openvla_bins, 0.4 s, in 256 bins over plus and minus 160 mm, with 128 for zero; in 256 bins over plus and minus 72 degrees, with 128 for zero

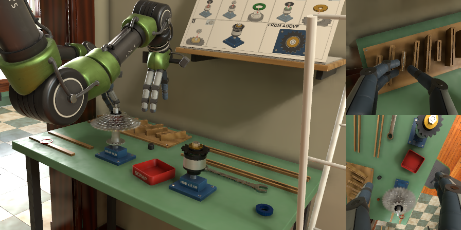R -42 -41 964, -5 96 28, -27 26 -93, 126, tips 0 -75 146, 12 74 147, -12 74 147. L -227 -29 1372, 30 83 47, 53 26 -81, 15, tips 0 17 145, 12 -15 146, -12 -16 146. Base. Camera 435, 5 -96 -28

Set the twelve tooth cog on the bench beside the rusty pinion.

128 128 128 128 128 128 255 128 128 128 128 128 128 128 128 128 130 134 131 128 128 128 13 128 124 128 128 131 128 128 131 128 128 128 128
